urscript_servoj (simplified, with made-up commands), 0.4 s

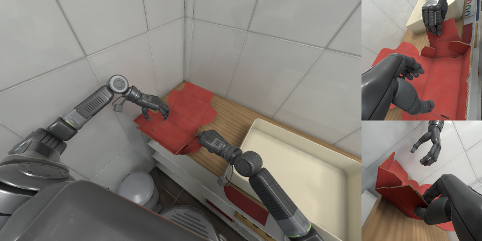R joints 20 23 -49 105 52 -31 -39, 408 72 890, 41 43 -80, 17 83 53, 0, tips 15 38 124, 19 51 126, 5 51 124, -12 49 122, -28 49 109. L joints 21 56 -17 99 93 -72 -52, 424 299 941, 6 -11 -99, -38 92 -13, 60, tips 15 -10 124, 21 -84 125, 4 -84 125, -12 -85 122, -27 -87 109. Torso joints 361. Base. Head 22 50. Camera 64 31 1449, 59 24 -77, 38 -93 0
right: servoj([0.3570, 0.3953, -0.8535, 1.8311, 0.9068, -0.5424, -0.6723])
right: rq_move(255)
right: set_thumb([0.015, 0.038, 0.124])
right: set_index([0.019, 0.051, 0.126])
right: set_middle([0.005, 0.051, 0.124])
right: set_ring([-0.012, 0.049, 0.122])
right: set_little([-0.028, 0.049, 0.109])
left: servoj([0.3705, 0.9792, -0.2975, 1.7246, 1.6303, -1.2617, -0.9145])
left: rq_move(96)
left: set_thumb([0.015, -0.010, 0.124])
left: set_index([0.021, -0.084, 0.125])
left: set_middle([0.004, -0.084, 0.125])
left: set_ring([-0.012, -0.085, 0.122])
left: set_little([-0.027, -0.087, 0.109])
set_torso([0.361])
set_base([0.000, 0.000, 0.0000])
set_head([0.3854, 0.8740])

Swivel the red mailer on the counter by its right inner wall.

right: servoj([0.4101, 0.3537, -0.8514, 1.8310, 0.8269, -0.6872, -0.6027])
right: set_thumb([0.017, 0.061, 0.115])
right: set_index([0.019, 0.036, 0.120])
right: set_middle([0.005, 0.046, 0.122])
right: set_ring([-0.012, 0.046, 0.120])
left: servoj([0.3708, 0.9788, -0.2976, 1.7227, 1.6308, -1.2620, -0.9160])
left: set_thumb([0.014, -0.009, 0.124])
set_base([0.000, 0.000, 0.0002])
set_head([0.3867, 0.8737])
